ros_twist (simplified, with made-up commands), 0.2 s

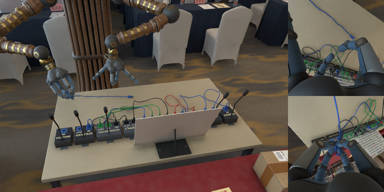R 655 -135 186, 39 42 -82, 63 52 57, 6, tips 0 -12 178, 14 1 179, -1 14 178, -15 -1 178. L 533 146 165, 0 0 -100, -94 33 0, 24, tips 0 22 163, 146 0 158, 0 -22 163, -146 0 158. Base. Camera 1773 102 965, -79 15 -60, 19 98 0

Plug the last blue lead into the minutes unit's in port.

right_twist: {linear: {x: 0.076, y: -0.032, z: -0.011}, angular: {x: -0.33, y: 0.28, z: -0.58}}
right_gripper: {position: 0.000}
right_thumb: {thumb_x: 0.000, thumb_y: 0.000, thumb_z: 0.000}
right_index: {index_x: 0.000, index_y: 0.000, index_z: 0.000}
right_middle: {middle_x: 0.000, middle_y: 0.000, middle_z: 0.000}
right_ring: {ring_x: 0.000, ring_y: 0.000, ring_z: 0.000}
left_twist: {linear: {x: 0.001, y: -0.003, z: -0.002}, angular: {x: 0.00, y: 0.00, z: 0.00}}
left_gripper: {position: 0.024}
left_thumb: {thumb_x: 0.000, thumb_y: 0.000, thumb_z: 0.000}
left_index: {index_x: 0.000, index_y: 0.000, index_z: 0.000}
left_middle: {middle_x: 0.000, middle_y: 0.000, middle_z: 0.000}
left_ring: {ring_x: 0.000, ring_y: 0.000, ring_z: 0.000}
cmd_vel: {linear: {x: 0.000, y: 0.000}, angular: {z: 0.00}}
